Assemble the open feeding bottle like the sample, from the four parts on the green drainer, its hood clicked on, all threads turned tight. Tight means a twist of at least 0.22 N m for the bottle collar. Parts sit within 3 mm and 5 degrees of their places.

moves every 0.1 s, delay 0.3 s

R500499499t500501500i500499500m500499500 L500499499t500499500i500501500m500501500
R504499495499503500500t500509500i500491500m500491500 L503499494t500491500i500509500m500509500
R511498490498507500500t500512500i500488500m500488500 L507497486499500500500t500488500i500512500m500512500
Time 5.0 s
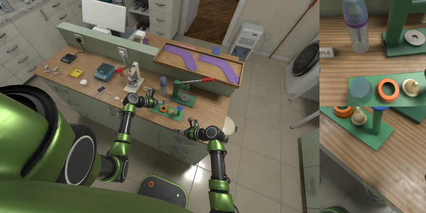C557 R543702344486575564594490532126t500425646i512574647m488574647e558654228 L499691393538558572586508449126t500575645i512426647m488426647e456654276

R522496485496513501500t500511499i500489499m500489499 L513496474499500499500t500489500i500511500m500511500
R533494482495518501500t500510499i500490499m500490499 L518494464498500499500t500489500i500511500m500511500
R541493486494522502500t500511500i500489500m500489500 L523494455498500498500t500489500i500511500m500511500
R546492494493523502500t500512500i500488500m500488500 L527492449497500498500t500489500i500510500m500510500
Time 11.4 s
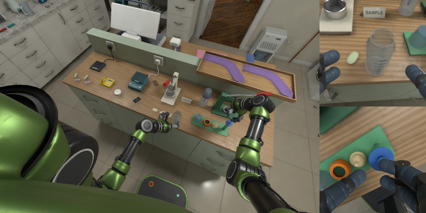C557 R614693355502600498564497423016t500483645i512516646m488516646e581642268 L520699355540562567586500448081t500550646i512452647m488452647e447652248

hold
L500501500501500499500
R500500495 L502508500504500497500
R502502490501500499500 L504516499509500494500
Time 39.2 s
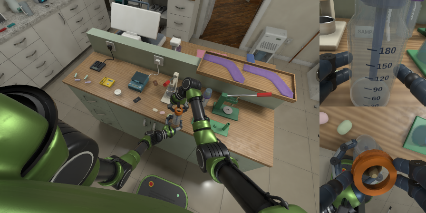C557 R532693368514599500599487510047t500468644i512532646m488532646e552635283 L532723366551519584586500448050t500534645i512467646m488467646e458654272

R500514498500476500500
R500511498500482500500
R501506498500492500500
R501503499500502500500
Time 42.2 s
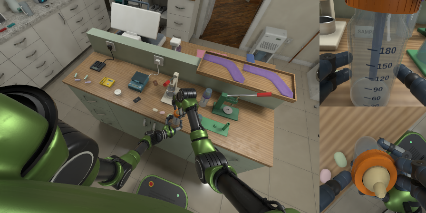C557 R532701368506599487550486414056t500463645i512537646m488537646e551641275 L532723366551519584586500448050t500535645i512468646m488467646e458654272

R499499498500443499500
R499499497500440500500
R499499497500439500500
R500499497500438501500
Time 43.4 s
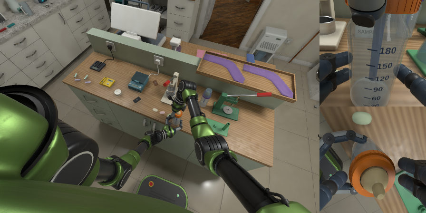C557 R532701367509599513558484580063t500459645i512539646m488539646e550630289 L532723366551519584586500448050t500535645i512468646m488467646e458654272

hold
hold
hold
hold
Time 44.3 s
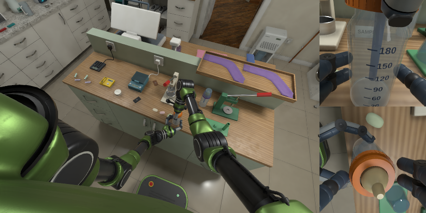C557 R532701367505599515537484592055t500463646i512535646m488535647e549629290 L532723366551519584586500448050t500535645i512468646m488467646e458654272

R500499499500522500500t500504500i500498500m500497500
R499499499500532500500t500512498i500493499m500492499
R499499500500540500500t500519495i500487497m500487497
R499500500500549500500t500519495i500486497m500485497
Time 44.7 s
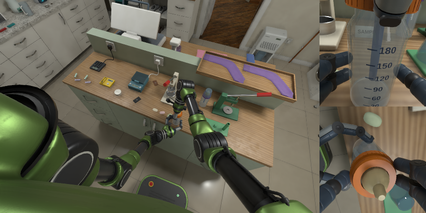C557 R532701367508599514550484585052t500465646i512533647m488534647e549629290 L532723366551519584586500448050t500535645i512468646m488467646e459654272

R499500500500556500500t500519495i500484497m500483497
R499500500500561501500
R500500500500562501500
R500500501501562501500
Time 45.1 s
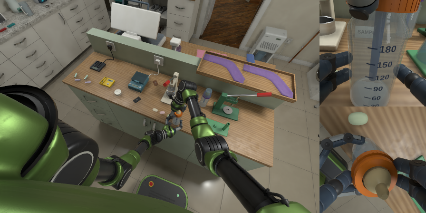C557 R532701368514599508587484547048t500468645i512533646m488533647e551633286 L532723366551519584586500448050t500535645i512468646m488467646e458654272

R500499501501562501500
R500499501501562501500
R501499501501561501500
R501499501501556501500
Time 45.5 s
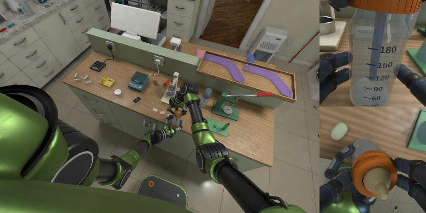C557 R532701368516599496596484475048t500468645i512532646m488533647e551637280 L532723366551519584586500448050t500535645i512468646m488467646e458654272

R501499500501549501500
R501499500501539501500
R500499500501529501500
R500499500501517500500
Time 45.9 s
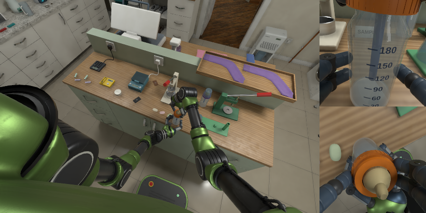C557 R533701368509599487558484420048t500468645i512532646m488533647e551640276 L532723366551519584586500448050t500535645i512468646m488467646e458654272

R500499500501508500500
hold
hold
hold
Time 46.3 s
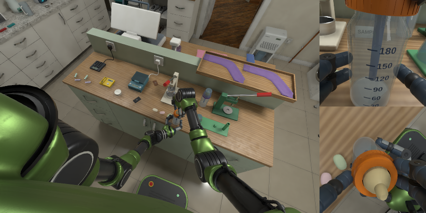C557 R533701368505599485535484408048t500468645i512533646m488533647e550640275 L532723366551519584586500448050t500534645i512468646m488467646e459654272

R500499499501499500500t500509498i500492499m500492499
R500498499501498500500t500499500i500499500m500499500
R500498499501496500500t500498500i500501500m500501500
R500499499501493501500t500498500i500503500m500502500
R499500498501485501500t500497500i500504500m500504500
R499500498501477500500t500494500i500505500m500506500
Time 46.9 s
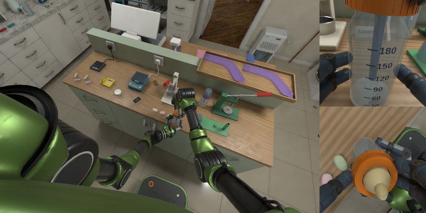C557 R533701369506599485536484408050t500466645i512534647m488534647e550640275 L532723366551519584586500448050t500534645i512468646m488467646e459654272

R499500497500466500500i500504500
R499499497500457500500i500502500m500502500
R500499497500449500500
R499499498500443500500m500499500
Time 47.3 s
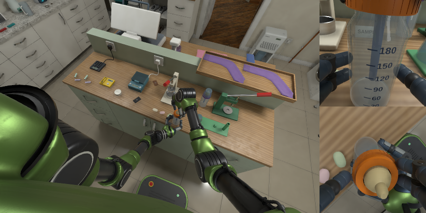C557 R532701369508599487553485417060t500462645i512538647m488539647e551640276 L532723366551519584586500448050t500535645i512468646m488467646e458654272

R499499497500440500500
R499499497500439501500
R500498497500439501500
R501499497500438501500
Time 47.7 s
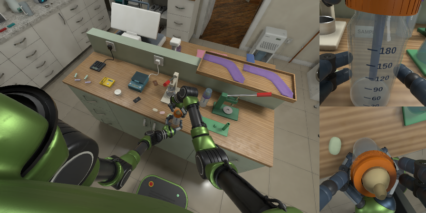C557 R532701368515599494591484463063t500460645i512539647m488540647e551638279 L532723366551519584586500448050t500535645i512468646m488467646e458654272

R501499497500438500500
R501499497500439500500
R501499497500445500500
R501498498499451500500
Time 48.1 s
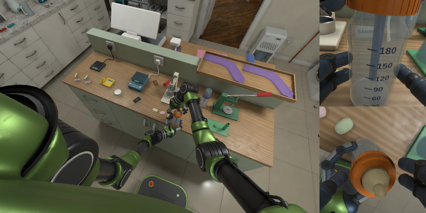C557 R532701367515599506593484534062t500460645i512539647m488540647e551633285 L532723366551519584586500448050t500535645i512468646m488467646e458654272

R500499498499462500500
R500499498499473500500
R500499498500485500500
R501498498500493500500
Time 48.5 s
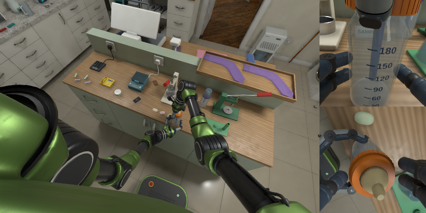C557 R533701367508599514553484583062t500460645i512539647m488540647e549629290 L532723366551519584586500448050t500535645i512468646m488467646e458654272

R501499498
hold
hold
R500499499500501500500t500504501i500496500m500496500
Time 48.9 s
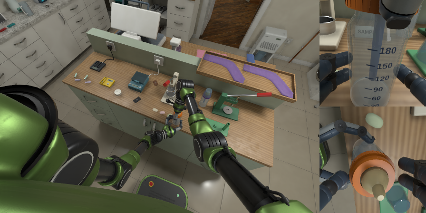C557 R532701367505599515536485592062t500460645i512539647m488540647e549629290 L532723366551519584586500448050t500535645i512468646m488467646e458654272

R500500499501502500500t500511501i500489500m500488500
R500500499501504500500t500505499i500496499m500496499
R500500498500507500500t500511497i500492498m500492498
R500499499500514500500t500516495i500489497m500488497
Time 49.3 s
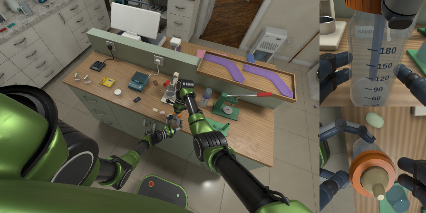C557 R532701367505599515537485592054t500464646i512535647m488536647e549629290 L532723366551519584586500448050t500535645i512468646m488467646e458654272

R500499499500522500500t500517496i500488498m500487498
R499499500500532500500t500518496i500486498m500485497
R499499500500540500500m500484497
R499499500500549501500i500485497
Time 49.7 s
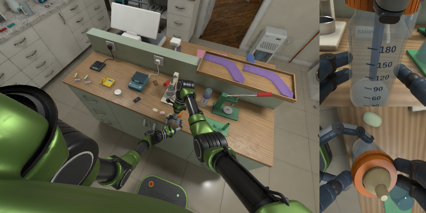C557 R532701367508599514550484585048t500468644i512533646m488533646e549629290 L532723366551519584586500448050t500535645i512468646m488467646e458654272

R499499500500556501500
R499499501500560501500
R500499501500562501500
R500499501500562501500
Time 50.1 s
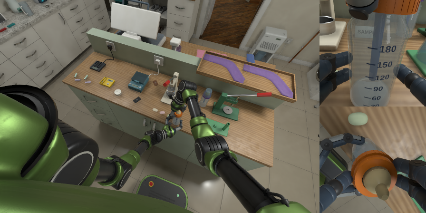C557 R532701368514599508587484547047t500468644i512532646m488533646e551633286 L532723366551519584586500448050t500535645i512468646m488467646e458654272

R500499500500562501500
R500500500501562501500
R501499501501561500500
R501499501501556500500
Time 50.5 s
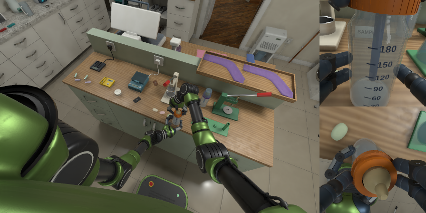C557 R532701368515599496596484476047t500468645i512532646m488533646e551637280 L532723366551519584586500448050t500535645i512468646m488467646e458654272

R501499501501549501500
R500499500501539501500
R500499500501529501500
R500499499501517500500
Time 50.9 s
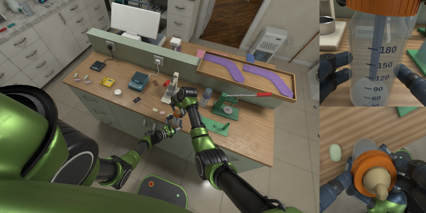C557 R533701369509599487559484421047t500468645i512532646m488533646e551640276 L532723366551519584586500448050t500535645i512468646m488467646e458654272

R500499499501508500500
R500499499
hold
hold
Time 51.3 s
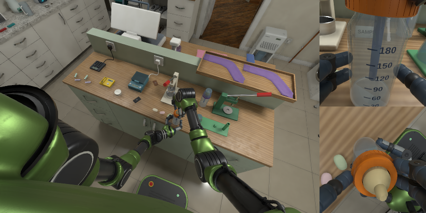C557 R533701369505599485536484408047t500468645i512532646m488533646e550640275 L532723366551519584586500448050t500535645i512468646m488467646e459654272

R500499499501499500500t500509498i500493499m500492499
R500498499501498500500t500499500i500499500m500499500
R500498499501496500500t500499500i500501500m500501500
R500499498501492500500t500497500i500502500m500502500
R499500498500485500500t500497500i500503500m500504500
R499500498500477500500t500494500i500505500m500505500
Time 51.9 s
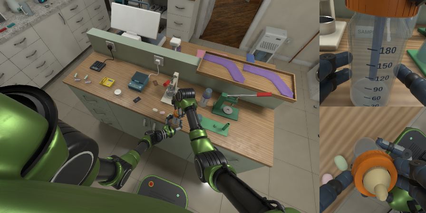C557 R533701369506599485536484408050t500467645i512533646m488534646e550640275 L532723366551519584586500448050t500535645i512468646m488467646e459654272

R499500498500466500500i500505500m500506500
R499499498500457501500i500503500m500502500 Lt500466489i500528491m500529491
R499499497500449500500
R500499497500444500500
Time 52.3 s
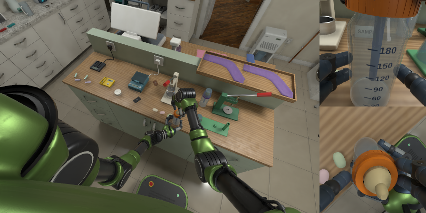C557 R532701369509599487553484417059t500462645i512537646m488538646e551640276 L532723366551519584586500448050t500535645i512468646m488467646e458654272

R499499497500440500500t500499501
R500499497500439501500
R500498497500438501500
R500499497500438501500
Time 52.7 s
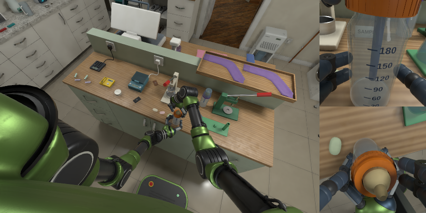C557 R532701368515599494591484462062t500460645i512539646m488540646e551638279 L532723366551519584586500448050t500535645i512468646m488467646e458654272

R500499497500438500500
R501499497500440500500
R501499497499445500500
R501498497499451500500
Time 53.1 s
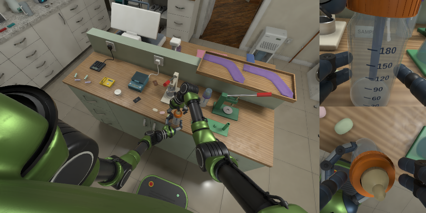C557 R532701368515599506593484534063t500459646i512539646m488540646e551633285 L532723366551519584586500448050t500535645i512468646m488467646e458654272

R500499498499462500500
R501499498500473500500
R501499498500484500500
hold
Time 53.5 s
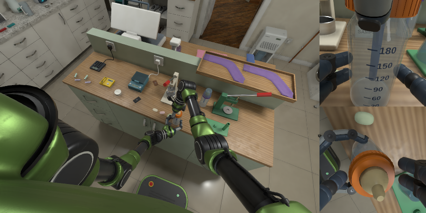C557 R533701367508599514553484583063t500459646i512539646m488540646e549629290 L532723366551519584586500448050t500535645i512468646m488467646e458654272

hold
R500499499
hold
Rt500504500i500496500m500496500
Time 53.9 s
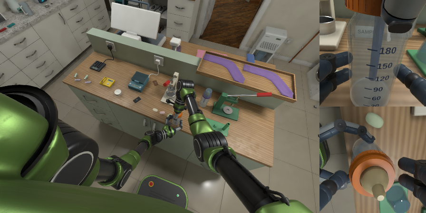C557 R533701367505599515536484592063t500459646i512539646m488540646e549629290 L532723366551519584586500448050t500535645i512468646m488467646e458654272

R500499499500501500500t500512500i500489500m500488500
R500500498500502500500t500505499i500496500m500496500
R501500498500504500500t500500499i500498500m500498500
R501500499500507500500t500505499i500498500m500497500
R500499499500514500500t500513498i500492499m500491499
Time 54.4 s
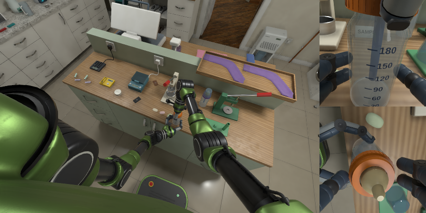C557 R532701367505599514537485592051t500465646i512533646m488534647e549628291 L532723366551519584586500448050t500535645i512468646m488467646e459654272

R500499499500522500500t500519496i500486497m500486497
R499499499501532500500t500519495i500485497m500485497
R499499500500540500500t500519495i500484496m500484496
R499500500500550500500i500484497
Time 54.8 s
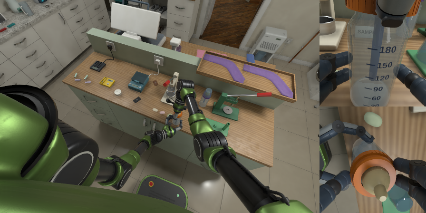C557 R532701367507599514546485587049t500467645i512532646m488533647e549629290 L532723366551519584586500448050t500534645i512468646m488467646e459654272

R499499501500556501500
R499499501501560501500
R500500501501562501500
R500500501500562501500
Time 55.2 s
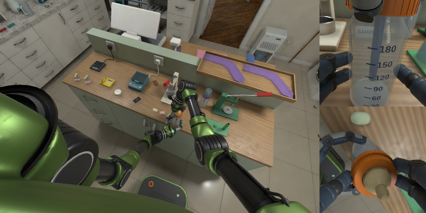C557 R532701368513599508583484554047t500468645i512532646m488532646e551632286 L532723366551519584586500448050t500535645i512468646m488467646e459654272

R501500501500562501500
R501500500500562501500
R501500500501561500500
R500500500501556500500
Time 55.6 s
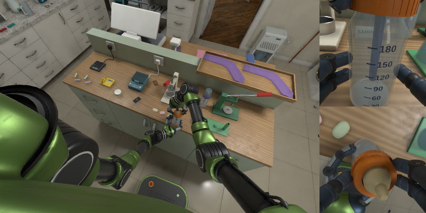C557 R532701368516599497597484484047t500468645i512532646m488532646e551637281 L532723366551519584586500448050t500534645i512468646m488467646e458654272

R500499501501549501500
R501499500501539501500
R501499500501529501500
R500499500501517500500
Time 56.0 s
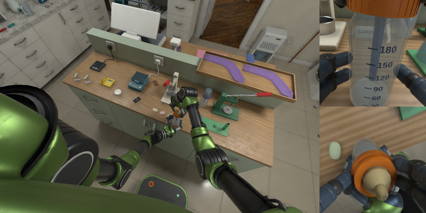C557 R533701368510599487564484425047t500468645i512532646m488532646e551640276 L532723366551519584586500448050t500534645i512468646m488467646e458654272

R500499500501508500500
hold
hold
hold
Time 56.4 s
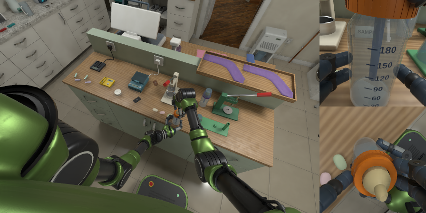C557 R533701369505599485536484408047t500468645i512532646m488532646e550640275 L532723366551519584586500448050t500534645i512468646m488467646e459654272

R500499499501499500500t500509499i500492499m500492499
R500499499501498500500t500499500i500499500m500499500
R500499499501495500500t500499500i500501500m500501500
R500499499501492500500t500498500i500503500m500503500
R499500498500485501500t500497500i500503500m500503500
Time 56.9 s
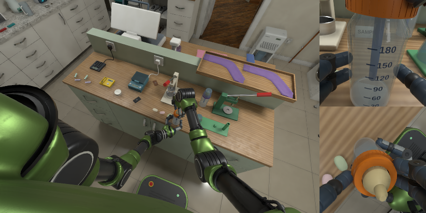C557 R533701369506599485535484408049t500467645i512532647m488533646e550640275 L532723366551519584586500448050t500534645i512468646m488467646e459654272

R499500498500477501500t500494500i500506500m500506500
R499499498500466500500
R499499498501458500500i500503500m500503500
R499499497500449500500
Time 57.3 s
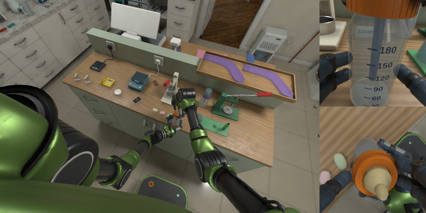C557 R532701369507599486549484414057t500463645i512537647m488537646e551640276 L532723366551519584586500448050t500535645i512468646m488467646e459654272

R499499497500443500500
R499499497500440500500
R500499497500439501500
R500499497500438501500
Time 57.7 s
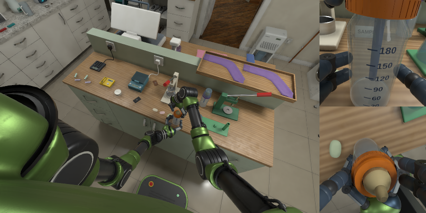C557 R532701368514599493588484454062t500460645i512539647m488540646e551638278 L532723366551519584586500448050t500535645i512468646m488467646e458654272

R501499497500438501500
R500499497500438500500
R501499497500440500500
R501499497500445500500
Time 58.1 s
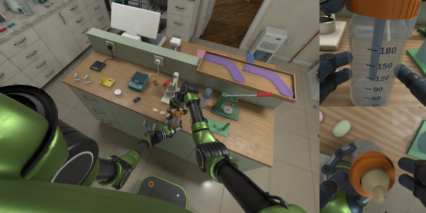C557 R532701368515599505595484526062t500460645i512539647m488540646e551634284 L532723366551519584586500448050t500535645i512468646m488467646e458654272

R501499497499451500500
R501498498499462500500
R500498498500473500500
R500499498500485500500
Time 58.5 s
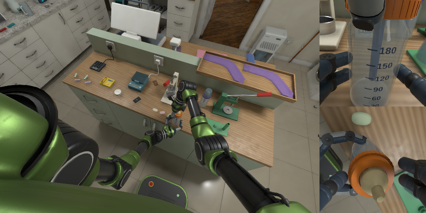C557 R533701367509599513558484580062t500460645i512539647m488540646e550630289 L532723366551519584586500448050t500535645i512468646m488467646e458654272

R500499498500493500500
hold
R501499499
hold
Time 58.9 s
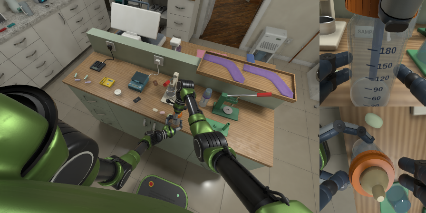C557 R532701367505599515537484592062t500460645i512539647m488540646e549629290 L532723366551519584586500448050t500535645i512468646m488467646e458654272

Rt500504500i500496500m500496500
R500499499500501500500t500511500i500489500m500488500
R500500498500502500500t500505500i500496500m500496500
R500500498500504500500t500510498i500493499m500494499
R500500499500507500500t500515496i500491498m500490498
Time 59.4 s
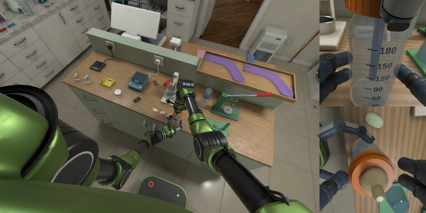C557 R533701367505599515537485592055t500464645i512535647m488536647e549628291 L532723366551519584586500448050t500535645i512468646m488467646e458654272

R500499499500514500500t500516496i500489498m500488498
R500499500500521500500t500518496i500485497m500484497
R500499500500531500500
R499499500500540500500t500518496i500485497
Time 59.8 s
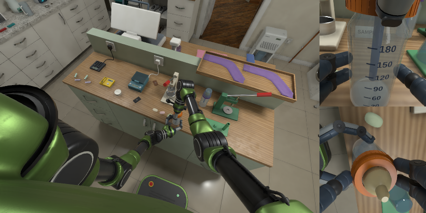C557 R532701367506599514544485589048t500468644i512533646m488533646e549629291 L532723366551519584586500448050t500534645i512468646m488467646e459654272

R499499500500550500500
R499500500500557500500
R500500501501561500500
R500500501501562501500
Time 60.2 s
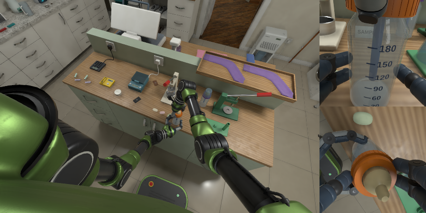C557 R532701368512599509577484561047t500468645i512532646m488532646e550631288 L532723366551519584586500448050t500535645i512468646m488467646e459654272

R500499501501562501500
R501499501500562501500
R501500501500561501500
R501500501501561500500
